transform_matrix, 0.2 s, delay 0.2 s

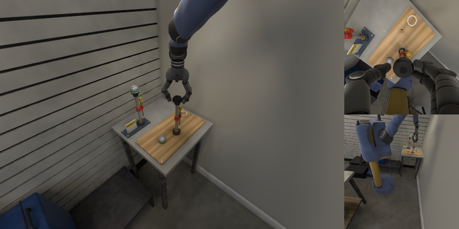R 755 117 1045, 0 0 -100, 14 -99 0, 54, tips 0 -38 177, 15 39 178, -15 38 178. Base. Head 11 40. Camera 139 16 1463, 75 15 -65, 20 -98 0
matrix: 0.991 0.135 0.004 0.755 0.135 -0.991 0.004 0.117 0.005 -0.004 -1.000 1.045; gripper: 0.054; thumb: 0.000 -0.038 0.177; index: 0.015 0.039 0.178; middle: -0.015 0.038 0.178
base: 0.000 0.000 0.000
head: 0.200 0.702

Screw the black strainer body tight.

matrix: 0.950 0.312 0.003 0.756 0.312 -0.950 0.008 0.116 0.006 -0.006 -1.000 1.045; gripper: 0.043; thumb: 0.000 -0.032 0.176; index: 0.015 0.034 0.178; middle: -0.015 0.033 0.178
